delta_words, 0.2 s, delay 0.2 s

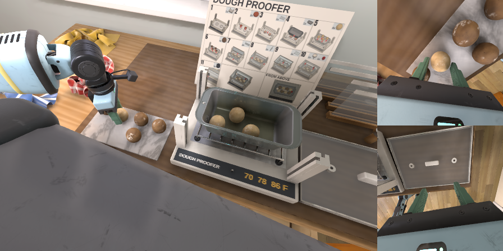R 510 289 64, 2 100 10, 97 0 -23, 66. L -237 461 349, 0 100 0, 19 0 -98, 52. Base. Head 24 57. Camera 503, 0 84 55, 100 0 0

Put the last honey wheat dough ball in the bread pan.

L right 0 close 6 B500500500 E500500
